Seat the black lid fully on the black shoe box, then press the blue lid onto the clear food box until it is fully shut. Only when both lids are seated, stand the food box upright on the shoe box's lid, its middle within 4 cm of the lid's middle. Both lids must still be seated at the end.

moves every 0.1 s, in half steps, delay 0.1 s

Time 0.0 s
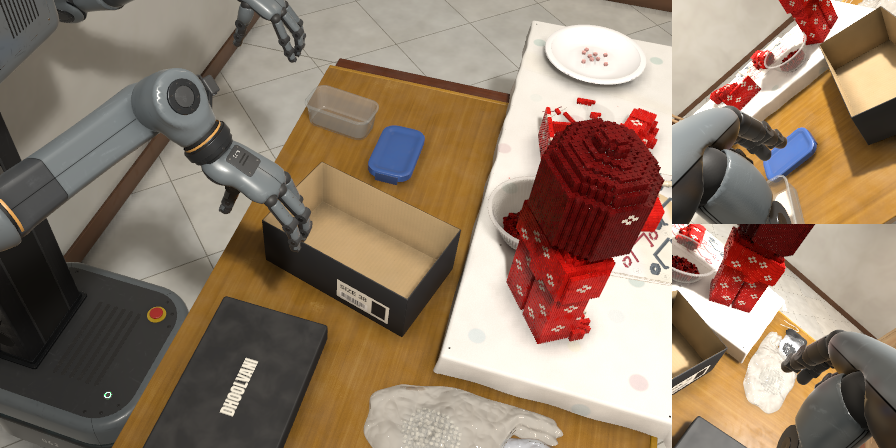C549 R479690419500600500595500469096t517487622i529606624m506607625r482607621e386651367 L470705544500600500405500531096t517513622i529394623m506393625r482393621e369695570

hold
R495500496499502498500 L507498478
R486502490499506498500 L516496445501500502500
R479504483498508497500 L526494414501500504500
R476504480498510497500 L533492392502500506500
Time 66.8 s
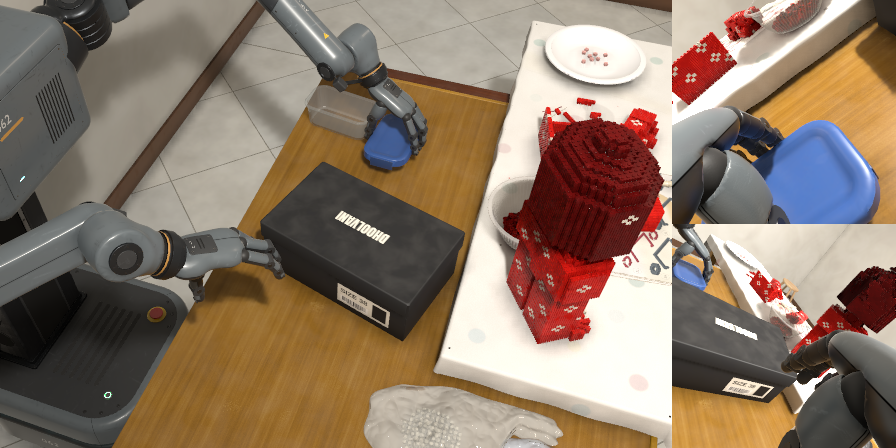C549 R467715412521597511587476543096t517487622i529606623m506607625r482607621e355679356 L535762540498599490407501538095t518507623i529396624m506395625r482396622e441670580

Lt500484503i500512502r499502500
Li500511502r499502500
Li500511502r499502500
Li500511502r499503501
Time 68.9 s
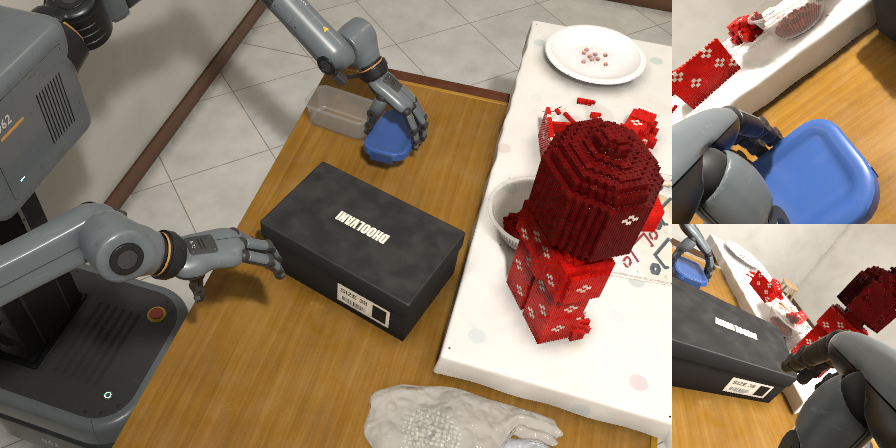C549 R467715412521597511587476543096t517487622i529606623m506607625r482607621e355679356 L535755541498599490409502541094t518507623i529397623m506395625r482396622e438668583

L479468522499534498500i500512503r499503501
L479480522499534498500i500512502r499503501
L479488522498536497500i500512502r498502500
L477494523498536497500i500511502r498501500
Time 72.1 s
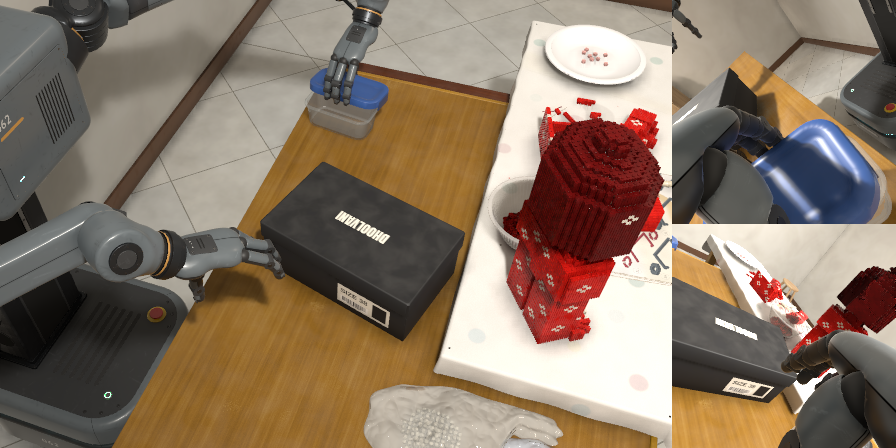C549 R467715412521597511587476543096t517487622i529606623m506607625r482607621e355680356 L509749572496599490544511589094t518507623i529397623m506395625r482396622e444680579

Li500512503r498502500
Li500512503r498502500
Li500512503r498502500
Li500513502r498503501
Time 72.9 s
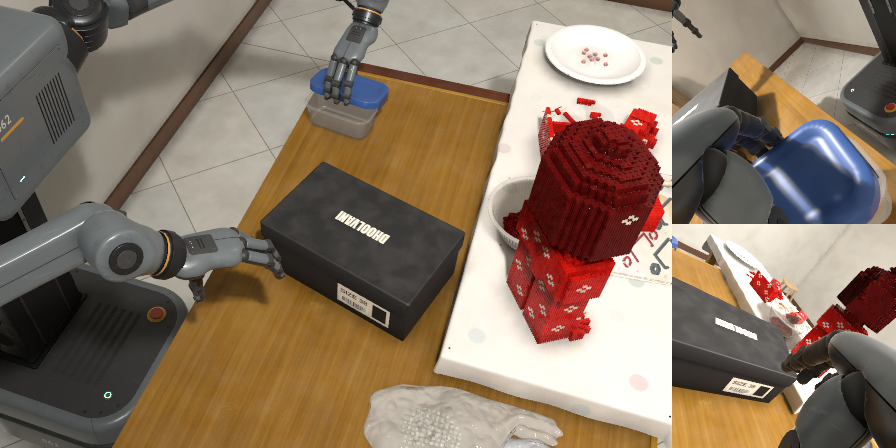C549 R467715412521597511587476543096t517487622i529606623m506607625r482607621e355680356 L509749572496599490544511589095t518507623i529397623m506395625r482396622e444680579

Li500512503r498502500
Li500512502r498503501
Li500512502r498503501
Li500511502r498503501
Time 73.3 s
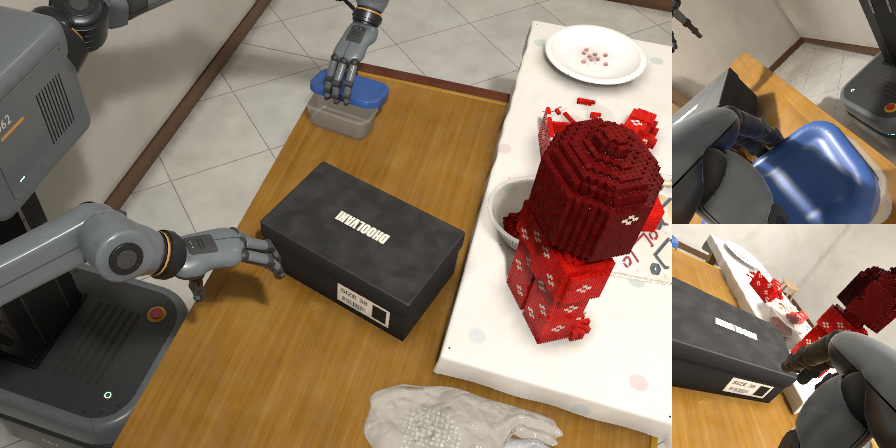C549 R467715412521597511587476543096t517487622i529606623m506607625r482607621e355680356 L509749572496599490544511589095t517508623i529397623m506396625r482396622e444680579

Li500511502r498502501
Li500511502r498502501
Li500511502r498502500
Lt502484503i500511503r498502500
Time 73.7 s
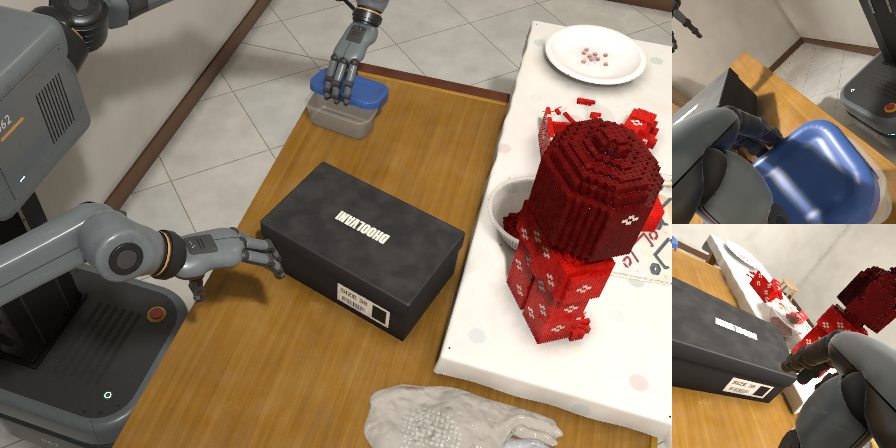C549 R467715412521597511587476543096t517487622i529606623m506607625r482607621e355680356 L509749572496599490544511589095t517507623i529397623m506395625r482396622e444680579

Li500512503r498502500
Li500512503r498503501
Li500512502r498503501
Li500512502r498503501
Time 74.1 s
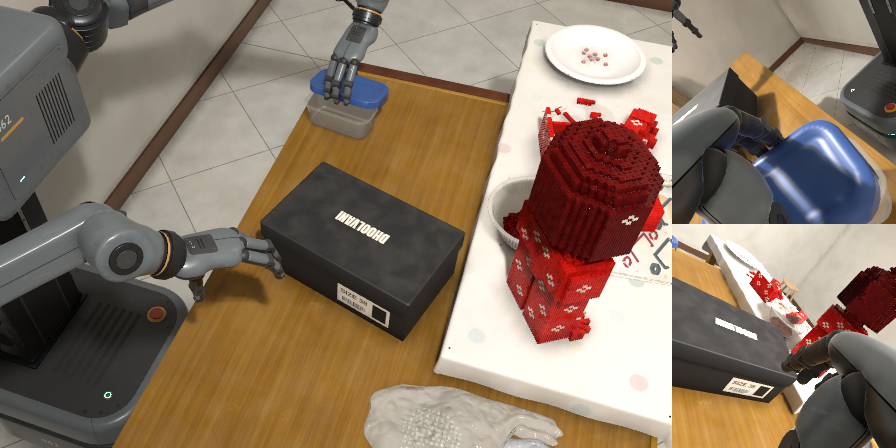C549 R467715412521597511587476543096t517487622i529606623m506607625r482607621e355680356 L509749572496599490544511589095t518508623i529397623m506395625r482396622e444680579

Lt501484502i500512502r498502500
Li500511502r498502500
Li500512502r498502500
Li500512503r498503501
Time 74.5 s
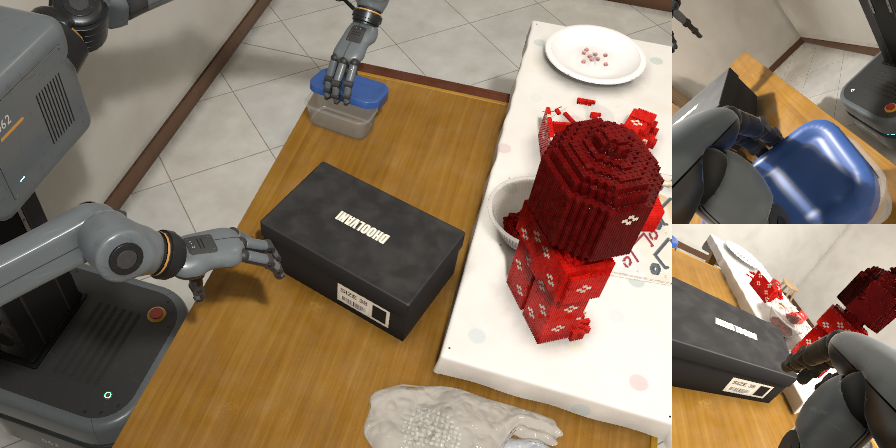C549 R467715412521597511587476543096t517487622i529606623m506607625r482607621e355680356 L509749572496599490544511589094t518507623i529397623m506395625r482396621e444680579

Li500512503r498503501
Lt500485503i500512503r498503501
Li500512503r498503501
Li500512502r498502501
Li500512502r498502500
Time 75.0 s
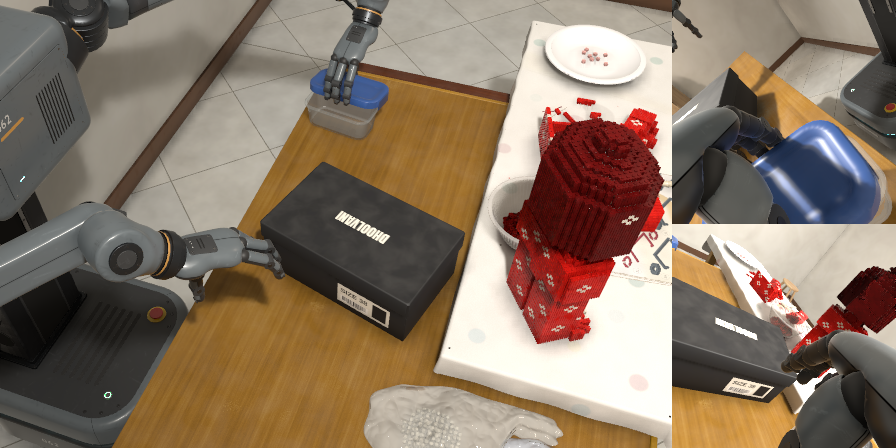C549 R467715412521597511587476543096t517487622i529606623m506607625r482607621e355680356 L509749572496599490544511589095t517508623i529397624m506396625r482396622e444680579

Li500511502r498502500
Li500511502r498502500
Li500511502r498503501
Li500511502r498503501
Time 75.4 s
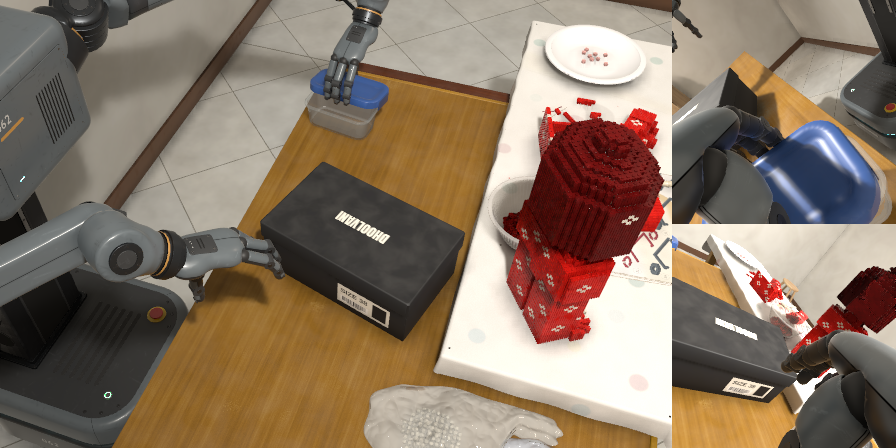C549 R467715412521597511587476543096t517487622i529606623m506607625r482607621e355680356 L509749572496599490544511589095t517508623i529397623m506396625r482396621e444680579

Lt502484502i500511502r498503501
Li500511502r498502501
Li500511503r498502501
Li500512503r498502500
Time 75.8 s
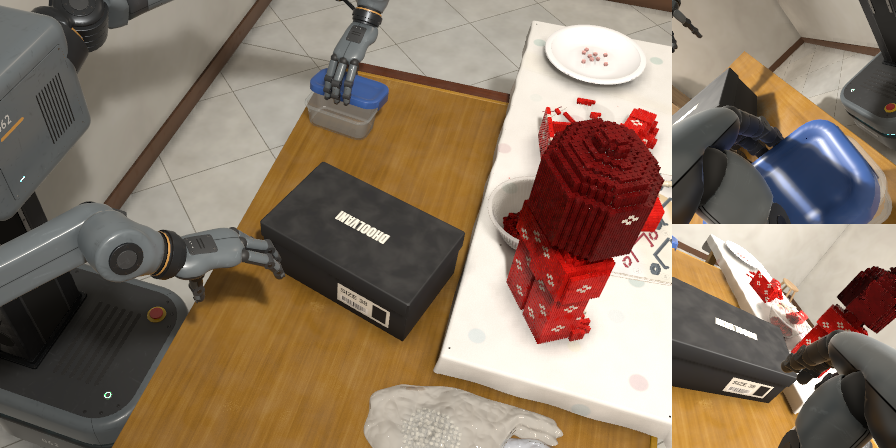C549 R467715412521597511587476543096t517487622i529606623m506607625r482607621e355680356 L509749572496599490544511589094t518507623i529397623m506396625r482396622e444680579

Li500512503r498502500
Lt500485503i500512503r498502500
Li500512503r498503501
Li500512502r498503501
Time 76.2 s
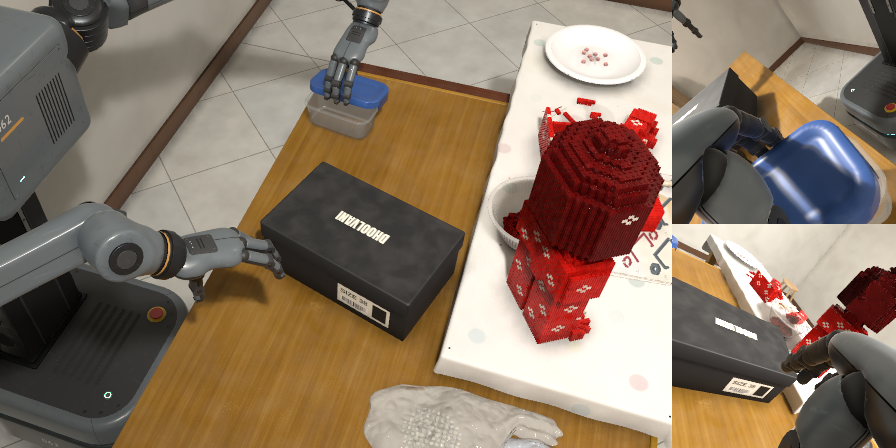C549 R467715412521597511587476543096t517487622i529606623m506607625r482607621e355680356 L509749572496599490544511589095t517508623i529397624m506395625r482396621e444680579

Li500512502r498502501
L487504499499498496500i500511502r498502500
L474508498499498491500i501511502r498502500
L476514500i501511502r498502500
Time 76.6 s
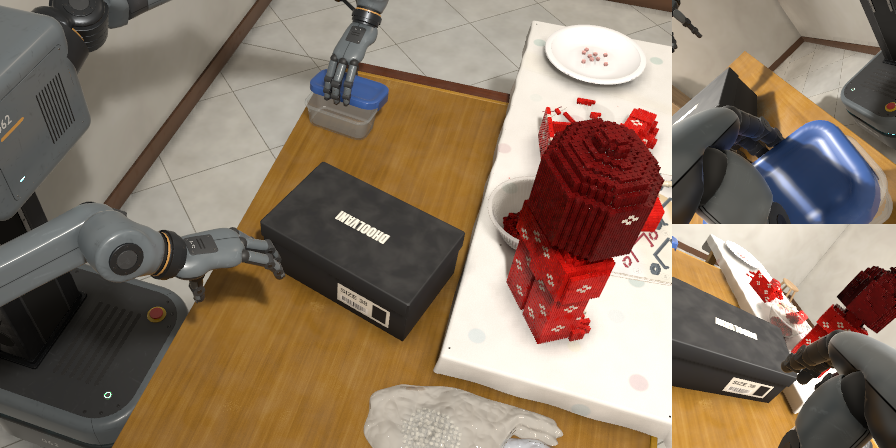C549 R467715412521597511587476543096t517487622i529606623m506607625r482607621e355680356 L507750572499599490544510589095t517508623i529397623m506396625r482396622e439678584

L483522500499500496500t502484502i500511502r498503501
L493524497i500511502r498503501
L499518498i500511503r498503501
L502514499i500512503r498502501
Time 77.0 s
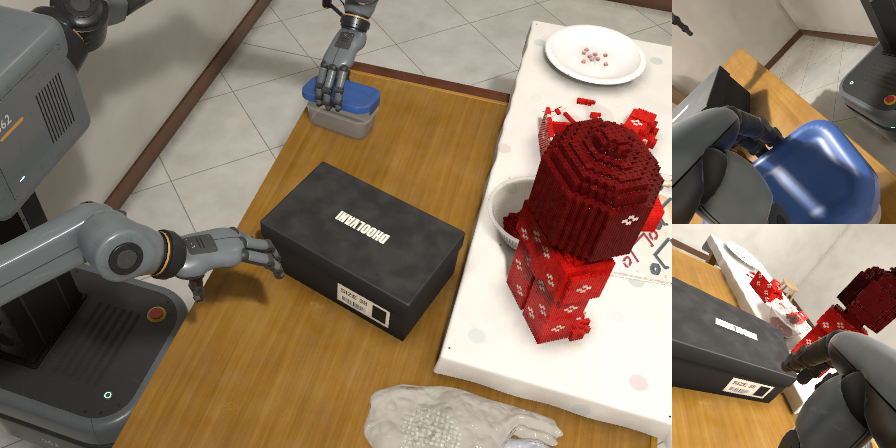C549 R467715412521597511587476543096t517487622i529606623m506607625r482607621e355680356 L505754571502599489544509589094t518507623i529397623m506396625r482396622e438678585

L501512497i500512503r498502501
L503508491t500485503i500512503r498502500
L504502485i500512503r498502500
L504502488506500501500i501512502r498501500
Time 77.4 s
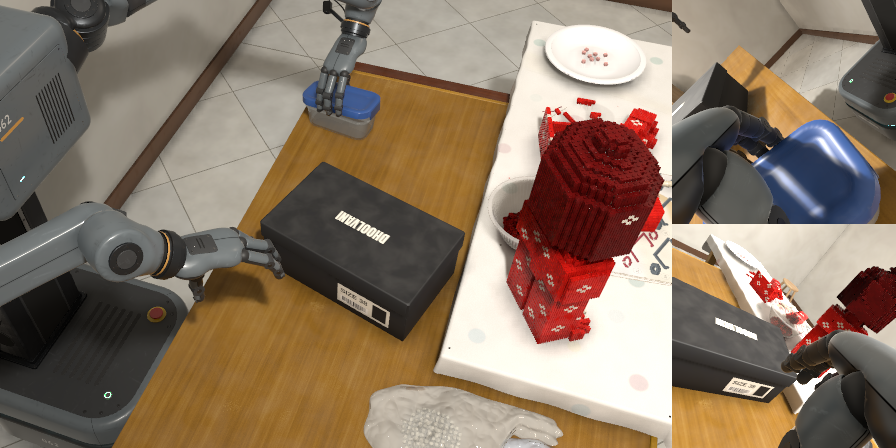C549 R467715412521597511587476543096t517487622i529606623m506607625r482607621e355680356 L505756570502599489544509589095t518508623i529397624m506396625r482396622e438679585

L502504492510500500500i501512502r498502501
L501506494512498499500i501511502r498502501
L501508497512498499500i501511502r498502501
L501510497509500499500i501511502r498502500
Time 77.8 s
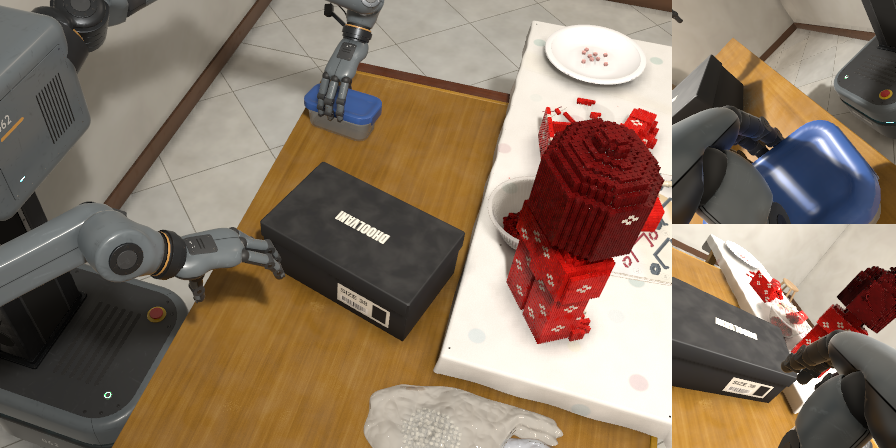C549 R467715412521597511587476543096t517487622i529606623m506607625r482607621e355680356 L506757569502600497543502590095t517508623i529397623m506396625r482396622e438678585

L499510496507500500500i501511502r497501500
Li501511503r497501500
Lt502484503i501511503r498502501
L500504500i501512503r498502501
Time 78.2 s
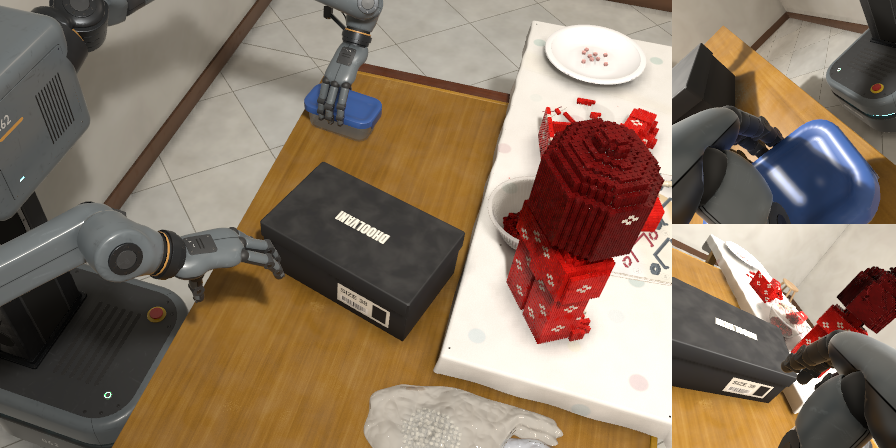C549 R466715412522597511587476543096t517487622i529606623m506607625r482607621e355680356 L506758568502600501543498590095t517508623i529397623m506396625r482396622e438678585

Li501512502r497502500
Li501512502r497501500
Li501512502r497501500
Li501511502r497502500
Li501511503r497502501
Li501511503r497502501
Li501512503r497502501
Li501512502r497501500
Li501512502r497501500
Lt501483503i501513503m500503501r497501500
L500506500t501472502i500518503m500506501r498503501
Lt502464502i500522503m500508501r498505501
L500508500i500523503r498505501
Lt502465501i500523503m500508501r498505501
L500512500i500523503r498504501
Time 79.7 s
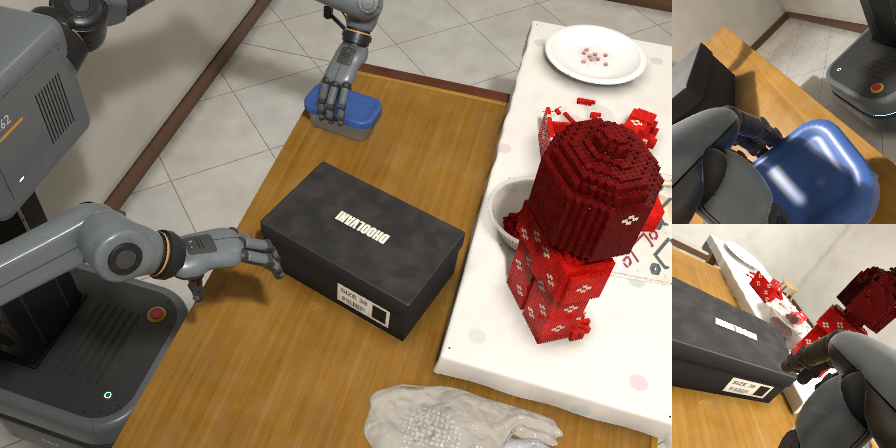C549 R466715412522597511587476543096t517487622i529606623m506607625r482607621e355680356 L506758568502600501543498590093t517507623i529397623m506396625r482396622e438678585

L500514500i500523503r498504501
L500516500i500523503r498505501
L500518500i500523503r498505501
L500520500i500523503r498505501
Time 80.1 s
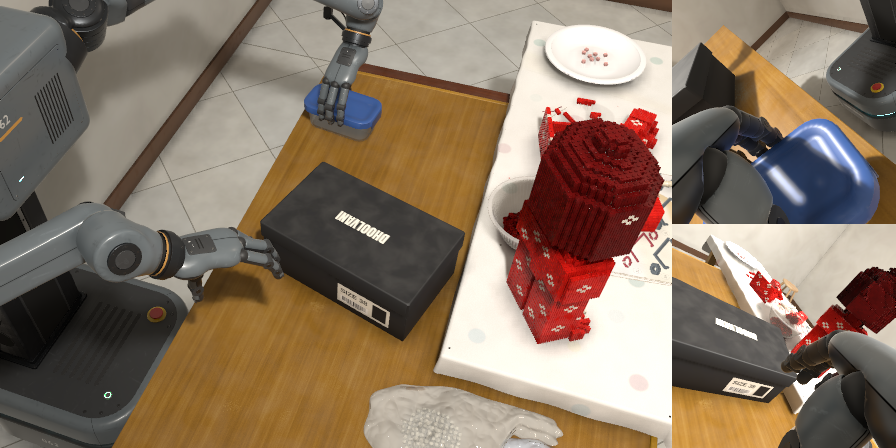C549 R466715412522597511587476543096t517487622i529606623m506607625r482607621e355680356 L506759568502600501543498590093t517507623i529397623m506396625r482396622e438679585

L500522500i500523503r497504501
Lt501463501i498524503r500503500
L500522500
hold
hold
Li498524503r500505501
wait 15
L500516500t501466502i498523503m500507501
L500510500t501470502i498521503m500506500r500504501
